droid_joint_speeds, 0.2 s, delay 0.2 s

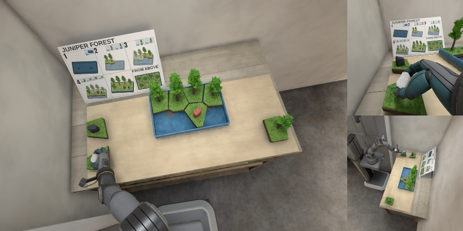R joints -7 31 33 125 33 -38 28, 474 299 93, 30 70 -65, 92 -39 0, 33, tips 12 16 104, 18 59 105, 4 64 105. Torso joints 499. Base. Camera 260 -72 961, 37 1 -93, -15 -99 -7

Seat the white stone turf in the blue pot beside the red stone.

[0.00, 0.00, 0.00, 0.00, 0.00, 0.00, 0.00, 0.78, 0.000, 0.000, 0.000, 0.000, 0.000, 0.000, 0.000, 0.000, 0.000, 0.000, 0.000, 0.000, 0.00]
